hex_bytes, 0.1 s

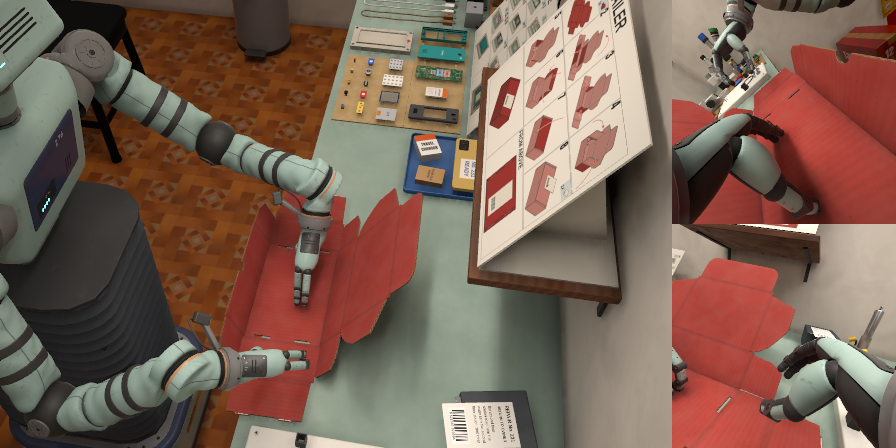R -89 1049 593, 30 78 54, 95 -23 -20, 40, tips 12 13 104, 17 65 105, 4 65 105. L -72 1122 800, -10 99 -3, 5 4 100, 81, tips 13 8 103, 18 -89 104, 3 -90 105. Base. Camera 1935, 0 76 64, 100 1 0

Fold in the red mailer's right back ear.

7AB8A487E82281B8D982A80080080080080080080080080080080080080080080021F800800800800800800800800800800800800
